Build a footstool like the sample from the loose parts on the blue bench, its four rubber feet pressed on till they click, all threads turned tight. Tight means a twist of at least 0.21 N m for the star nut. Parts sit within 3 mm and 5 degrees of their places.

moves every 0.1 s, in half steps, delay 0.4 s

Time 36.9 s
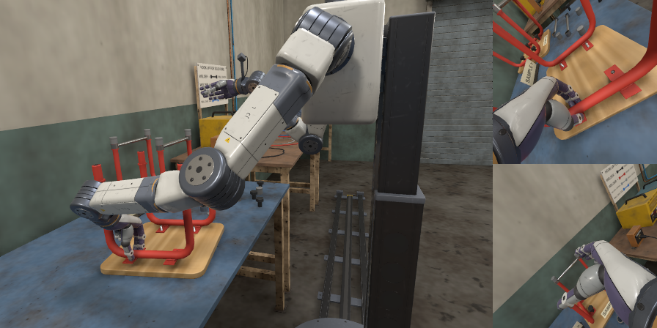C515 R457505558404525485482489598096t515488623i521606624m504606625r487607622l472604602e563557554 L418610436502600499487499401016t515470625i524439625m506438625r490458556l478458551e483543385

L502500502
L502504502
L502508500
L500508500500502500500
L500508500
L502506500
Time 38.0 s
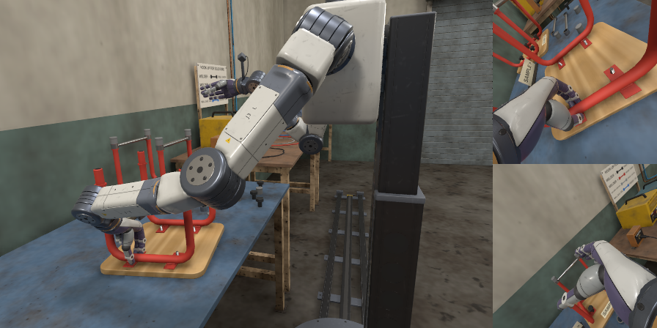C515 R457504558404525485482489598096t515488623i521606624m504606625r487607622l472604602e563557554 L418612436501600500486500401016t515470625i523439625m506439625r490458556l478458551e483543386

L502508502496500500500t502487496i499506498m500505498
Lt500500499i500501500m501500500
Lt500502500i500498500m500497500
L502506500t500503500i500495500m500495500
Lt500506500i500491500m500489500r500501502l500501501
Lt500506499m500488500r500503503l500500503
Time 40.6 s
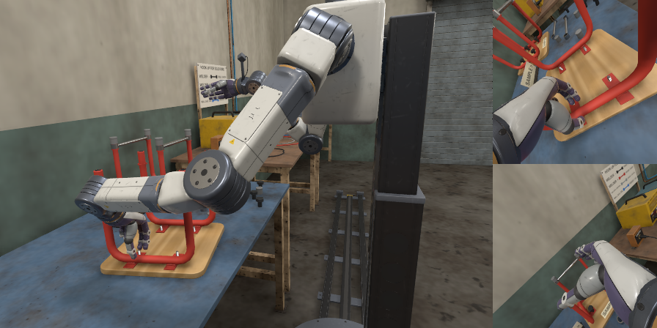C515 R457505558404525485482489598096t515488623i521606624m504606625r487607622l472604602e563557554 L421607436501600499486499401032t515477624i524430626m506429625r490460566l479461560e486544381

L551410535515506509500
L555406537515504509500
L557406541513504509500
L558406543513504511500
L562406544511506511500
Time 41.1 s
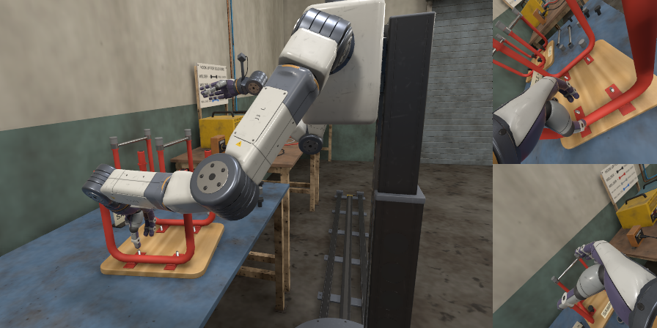C515 R457505558404525485482489598096t515488623i521606624m504606625r487607622l472604602e563557554 L426597440497600505484505401046t515483624i524423626m506423625r490460566l479461560e490544375

L564408546511506509500
L564412546511504509500
L566416548509504509500
L572420552509504511500
L573426557507502511500
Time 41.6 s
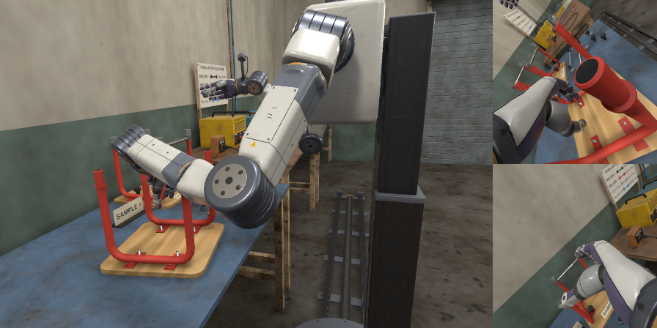C515 R457505558404525485482489598096t515488623i521606624m504606625r487607622l472604602e563557554 L440573450487598517479514403046t515483624i524423626m506423625r490460566l479461560e497543366

L581436563507502509500
L584450568507502507500
L586478572508500505500
L586506572506498505500
L580540569506498503500e548550550
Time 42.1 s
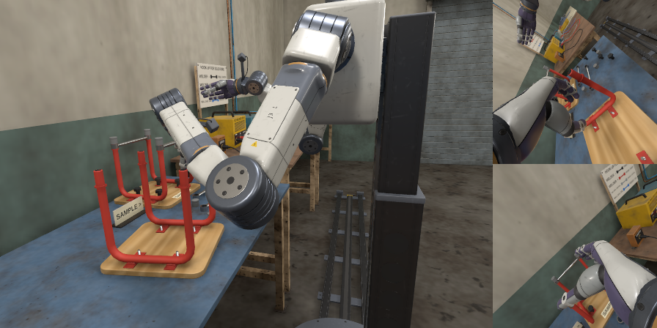C515 R457505558404525485482489598096t515488623i521606624m504606625r487607622l472604602e563557554 L457552463479594525475519405046t515483624i524423626m506423625r490460566l479461560e497544366

L569566562508498499500e569550536
L558590553508498497500e581544517
L548600544508498497500e580532505
L539606539508500495500e574522498
L533608537510500495500e567516496
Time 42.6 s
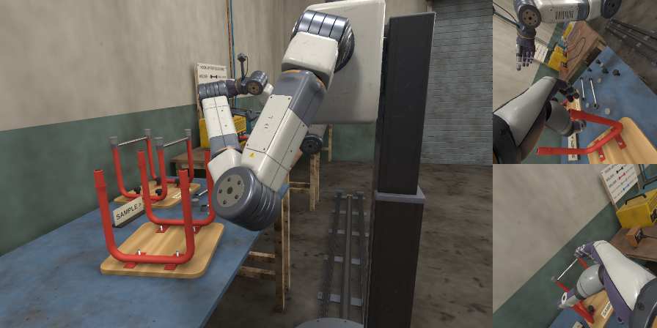C515 R457505558404525485482489598096t515488623i521606624m504606625r487607622l472604602e563557554 L478548481474592530474523406046t515483624i524423626m506423625r490460566l479461560e500552378

L529612533510498495500
L527614530510498495500
L524608526510498495500
L520598522508498495500
L513574515508498497500
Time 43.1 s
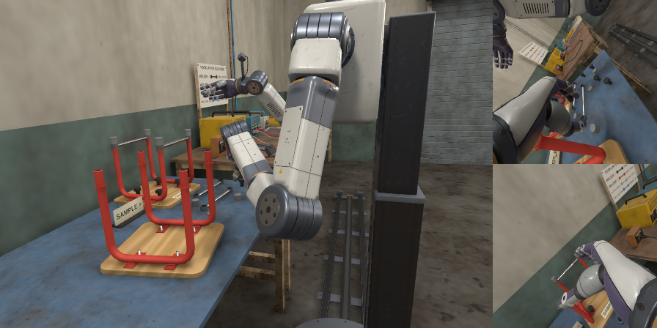C515 R457505558404525485482489598096t515488623i521606624m504606625r487607622l472604602e563557554 L491576494478590537477532408046t515483624i524423626m506423625r490460566l479461560e521561380

L507548511506500499500
L502522504504500500500
hold
hold
L500500500
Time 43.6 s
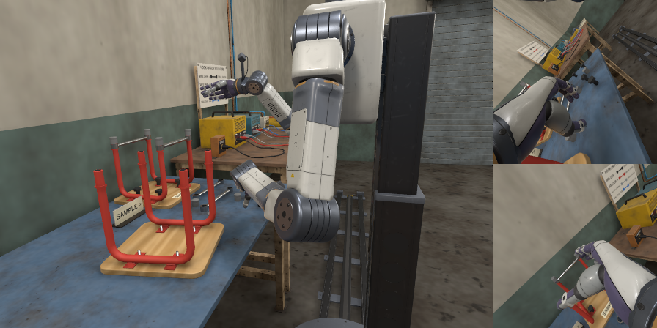C515 R457505558404525485482489598096t515488623i521606624m504606625r487607622l472604602e563557554 L497599500481588543480539410046t515484624i524423626m506423625r490460566l479461560e525562381

hold
B500500495
B500499482
B500498464
B500498448
B500498439
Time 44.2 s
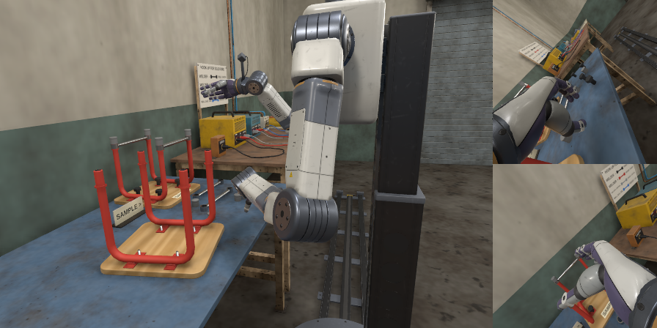C515 R457505558404525485482489598096t515488623i521606624m504606625r487607622l472604602e563557554 L497601501481588544480541411046t515484624i524423626m506423625r490460566l479461560e524561381

B500498439
B500498446
B501498460
B501499478
hold
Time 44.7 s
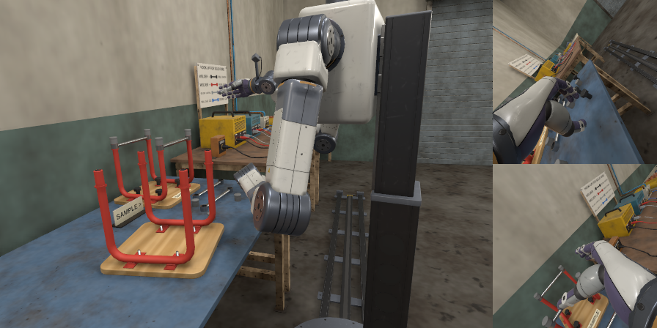C515 R476505577403525501498489599096t515488623i521606624m504606625r487607622l472604602e577557555 L505601514488588547465540415046t515484624i524423626m506423625r490460566l479461560e515561389

hold
hold
hold
hold
hold
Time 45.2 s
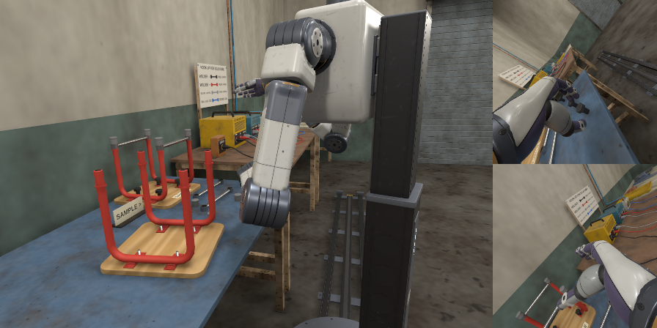C515 R488505587404525511508489599096t515488623i521606624m504606625r487607622l472604602e590557555 L512601521493588548457540419046t515484624i524423626m506423625r490460566l479461560e507561398

hold
hold
L500496504496500500500
L497494512492502497500
L491494537485502493500
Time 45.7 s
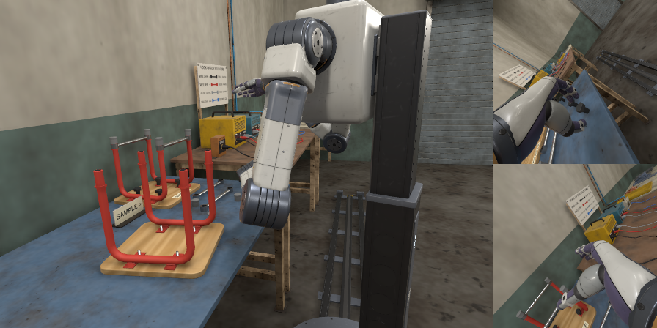C515 R488505586404525511508489599096t515488623i521606624m504606625r487607622l472604602e589557554 L511601521493588548457541419046t515484624i524423626m506423625r490460566l479461560e507561398

L483500561477504490500
L484500569473502492500
L489500559468502493500
L496498546466500495500
L497496538466498499500
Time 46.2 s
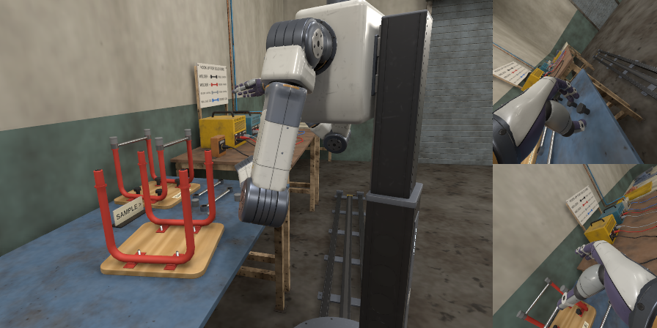C515 R488504586404525511508489599096t515488623i521606624m504606625r487607622l472604602e589557554 L510601525496591541457536417046t515484624i524423626m506423625r490460566l479461560e506563402

L497496532468498501500
L498498526472498502500
L498504518478498500500
L499506510486500501500
L500504504494500501500
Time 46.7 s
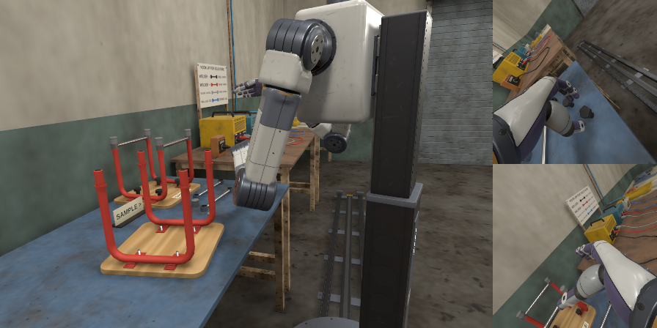C515 R488505586404525511508489599096t515488623i521606624m504606625r487607622l472604602e589557554 L508601537500599514458513410046t515484624i524423626m506423625r490460566l479461560e502563427

hold
L500500500
hold
hold
L498510502
